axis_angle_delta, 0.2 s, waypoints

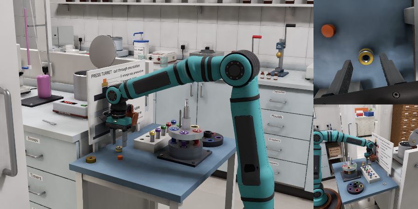R 672 156 843, 0 0 -100, 98 20 0, 50. Camera -548 1196 1442, 67 -70 -26, -72 -69 1

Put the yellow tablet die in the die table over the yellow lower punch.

position: 0.0 0.0 -1.4
